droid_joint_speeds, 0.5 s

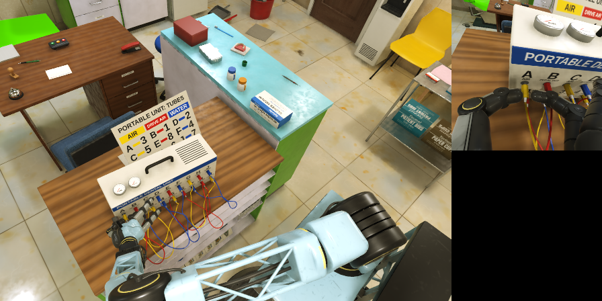R joints -68 86 -30 94 90 -25 77, 708 320 122, 76 -33 -57, -28 -95 17, 13, tips 0 -19 158, 30 123 158, 0 17 160, -30 129 153. Torso joints 915. Base. Camera 147 449 1303, 36 -47 -80, -70 -71 9

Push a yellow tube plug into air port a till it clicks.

[-0.09, 0.01, -0.06, 0.11, -0.36, 0.13, 0.35, 0.91, 0.000, 0.000, 0.000, 0.000, 0.000, 0.000, 0.000, 0.000, 0.000, 0.000, -0.019, 0.019, 0.004, 0.000, 0.000, 0.000]
